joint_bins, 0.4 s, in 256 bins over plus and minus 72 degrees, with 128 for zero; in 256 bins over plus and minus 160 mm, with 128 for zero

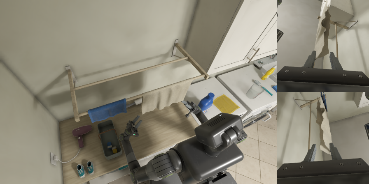R joints 6 17 87 151 -77 -77, 471 -193 322, 19 69 70, -96 -1 27, 40. L joints 6 20 88 155 -77 -76, 469 215 330, 19 -70 69, 96 -1 -28, 42. Torso joints 915. Camera -26 418 1360, 57 -23 -79, -37 -93 0

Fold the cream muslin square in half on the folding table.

128 128 127 131 127 126 93 129 127 126 130 128 125 96 128
